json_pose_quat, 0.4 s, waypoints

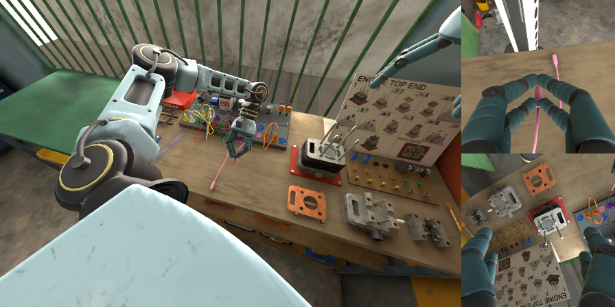R 548 -25 1226, 0 0 -100, 0 100 0, 112, tips 19 -66 131, 19 66 131, -19 66 131, -19 -66 131. L 370 269 929, -66 -20 -73, -30 96 0, 0, tips 18 6 131, 19 -7 131, -19 -9 131, -19 9 131. Base. Head 43 54. Camera 108 52 1397, 43 40 -81, 68 -74 0
{"right": {"position": [0.548, -0.025, 1.226], "rotation": [0.001, 0.000, -1.000, 0.001], "gripper": 0.112, "thumb": [0.019, -0.066, 0.131], "index": [0.019, 0.066, 0.131], "middle": [-0.019, 0.066, 0.131], "ring": [-0.019, -0.066, 0.131]}, "left": {"position": [0.370, 0.269, 0.929], "rotation": [0.365, 0.139, -0.919, 0.055], "gripper": 0.000, "thumb": [0.018, 0.006, 0.131], "index": [0.019, -0.007, 0.131], "middle": [-0.019, -0.009, 0.131], "ring": [-0.019, 0.009, 0.131]}, "base": [0.000, 0.000, 0.000], "head": [0.744, 0.938]}

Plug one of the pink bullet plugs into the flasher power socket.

{"left": {"position": [0.461, 0.281, 0.951], "rotation": [0.108, 0.121, -0.987, 0.013], "thumb": [0.018, 0.002, 0.129], "index": [0.019, 0.000, 0.128], "middle": [-0.019, 0.000, 0.128], "ring": [-0.019, 0.000, 0.127]}}
